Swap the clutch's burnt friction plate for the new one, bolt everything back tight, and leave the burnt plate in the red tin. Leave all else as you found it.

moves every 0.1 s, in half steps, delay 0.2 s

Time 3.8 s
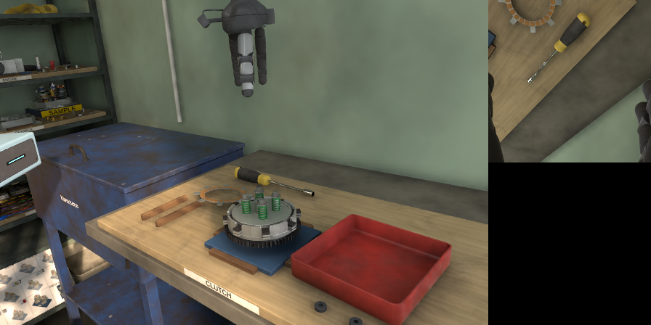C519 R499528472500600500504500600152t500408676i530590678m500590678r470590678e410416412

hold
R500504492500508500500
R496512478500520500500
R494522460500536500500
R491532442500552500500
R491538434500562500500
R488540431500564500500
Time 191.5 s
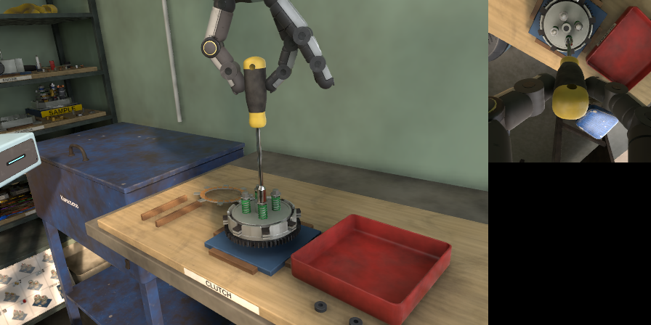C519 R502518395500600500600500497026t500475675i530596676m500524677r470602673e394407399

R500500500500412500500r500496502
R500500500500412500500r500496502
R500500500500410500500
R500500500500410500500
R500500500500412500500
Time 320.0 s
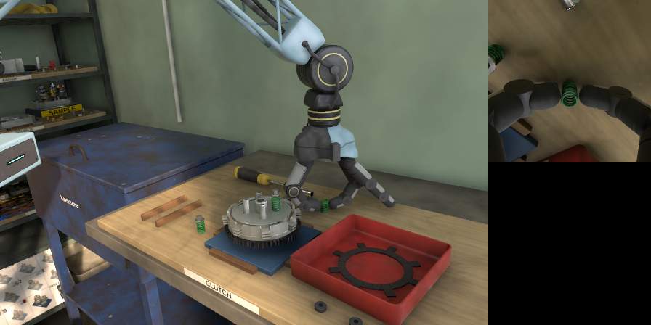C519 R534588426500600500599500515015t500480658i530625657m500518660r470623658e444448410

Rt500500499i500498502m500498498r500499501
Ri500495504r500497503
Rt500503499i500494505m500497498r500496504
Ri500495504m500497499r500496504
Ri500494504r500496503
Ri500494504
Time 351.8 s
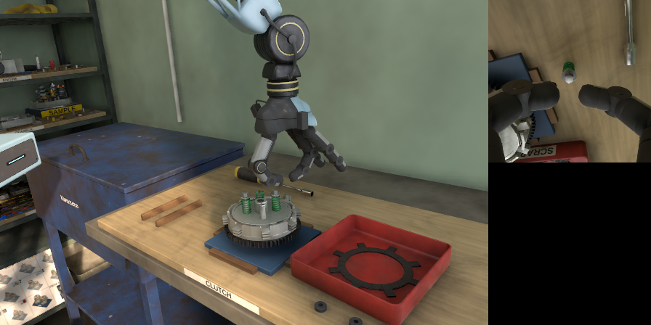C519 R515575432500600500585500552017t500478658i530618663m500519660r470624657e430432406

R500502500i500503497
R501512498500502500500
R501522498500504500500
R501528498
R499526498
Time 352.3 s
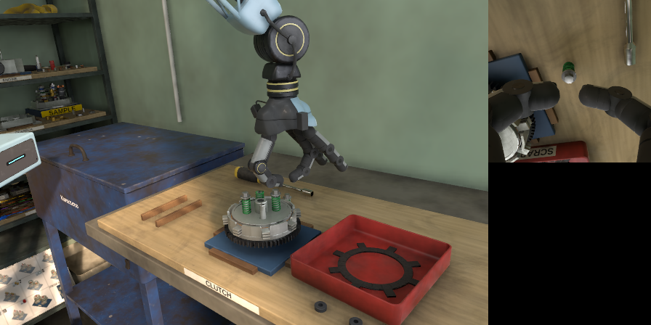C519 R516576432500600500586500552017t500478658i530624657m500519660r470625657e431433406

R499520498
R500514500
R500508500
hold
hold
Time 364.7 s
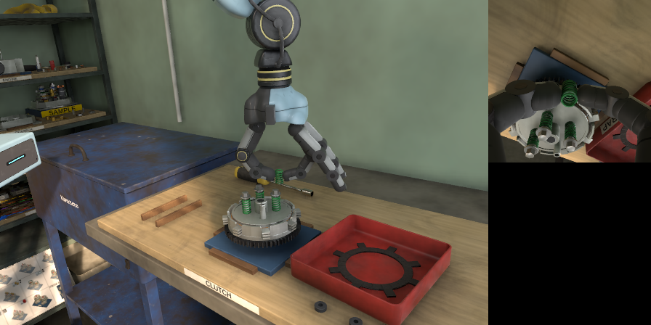C519 R510565416500600500598500482013t500480658i530611668m500516660r470611667e419422405

R470494411500470500500
R476514432500478500500
R486524458498486501500
R493520483
hold
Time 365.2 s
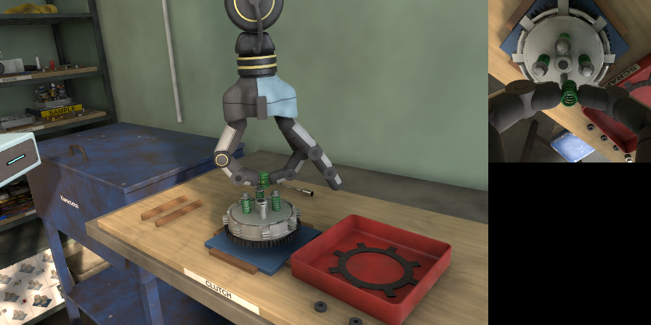C519 R503562396501600500600499506013t500480658i530611668m500516660r470611667e414419394

R499500498500500500500
R500500500
hold
hold
hold
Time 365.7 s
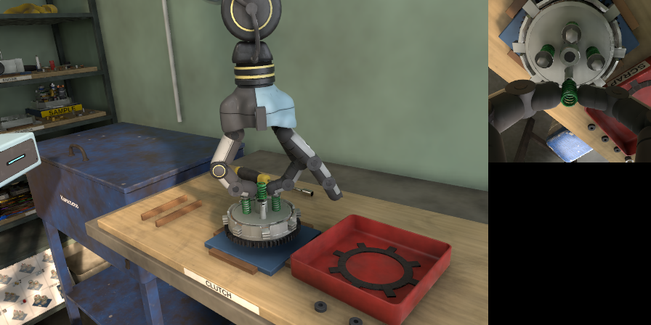C519 R502564394500600500600500508013t500480658i530611668m500516660r470611667e415420394

hold
R500506500
R499512498
R499512498
R500508500
R500506500
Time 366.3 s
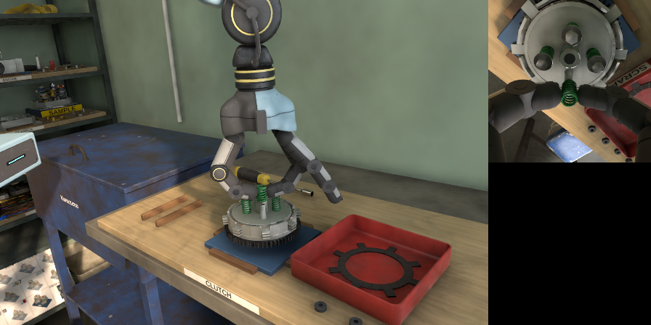C519 R502566394500600500600500507013t500480658i530611668m500516660r470611667e416420394

R500508500
R500508500
R498508501
hold
hold
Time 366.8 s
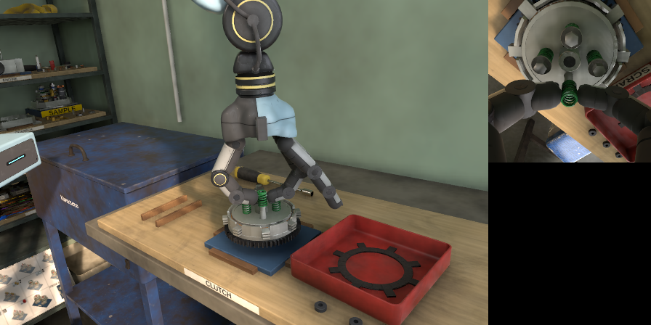C519 R502568394500600500600500507013t500480658i530611668m500516660r470611667e417421394

hold
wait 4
R502506499
R502512499
R500518500
R500520500
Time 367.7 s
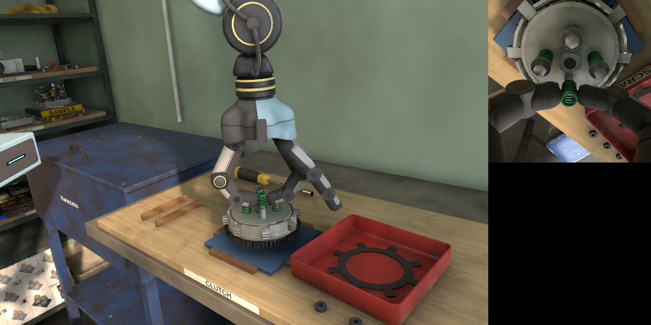C519 R503569394500600500600500507013t500480658i530611668m500516660r470611667e417422394

R500518500
R500512500
hold
hold
R500500500
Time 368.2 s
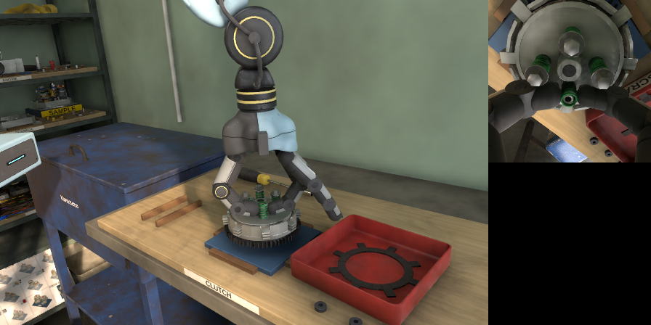C519 R503573394500600500600500507013t500480658i530611668m500516660r470611667e419423393

hold
Rm500498500
Rt500501500m500499500
Rt500499500m500501500
hold
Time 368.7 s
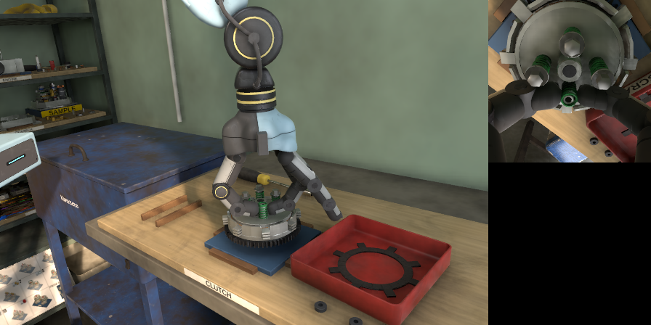C519 R503573394500600500600500507013t500480658i530611668m500517660r470611667e419423393

Rt500498500
Rm500501500
Rt500496500m500503500
Rt500495500i500504497m500505500r500504497
Rt500496500i500509493m500505500r500509494
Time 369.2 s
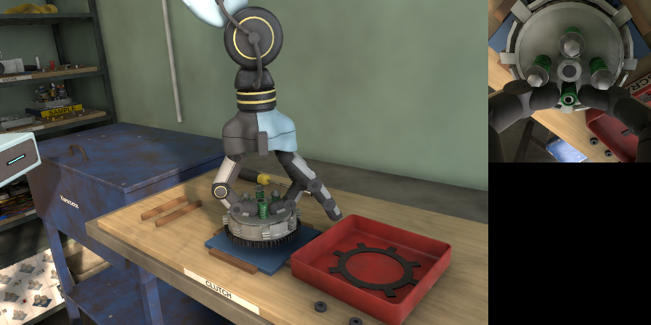C519 R503573394500600500600500507017t500478658i530611668m500519660r470611667e419423393

Ri500511492r500510492
Ri500509493r500508493
Ri500505495r500504496
Ri500502498r500505496
Ri500504496
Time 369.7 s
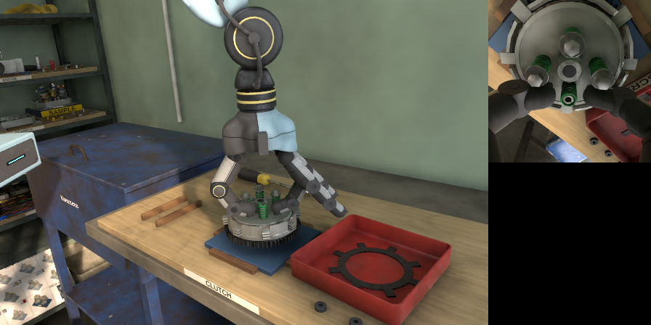C519 R503573394500600500600500507026t500474658i530622660m500523660r470618662e419423393

Ri500503497r500505496
Ri500505496r500504496
Rr500502498
hold
R500492500
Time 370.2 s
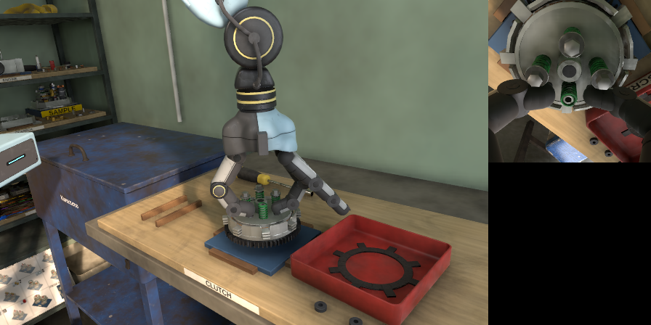C519 R503573394500600500600500507026t500474658i530622660m500523660r470624658e419423393

R500482500
R500470500
R500462500t500502500i500502498m500498500
R500450500m500499500
R503444495i500499500m500497499r500497502
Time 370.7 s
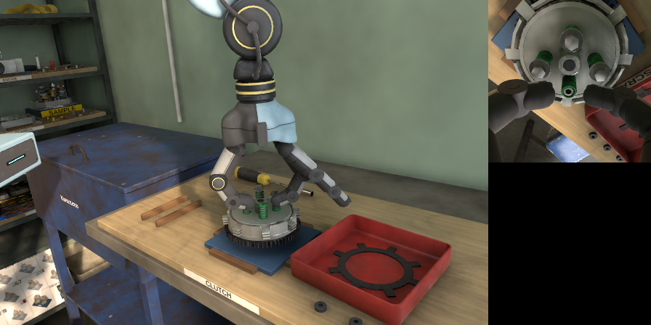C519 R503568394500600500600500507025t500474658i530623658m500523660r470624657e416421394

R517456474i500502498m500499500r500500499
R535478450r500501499
R550504429t500501499i500503497m500497499r500500501
R555522419t500501500i500504496m500499500r500501499
R559532416
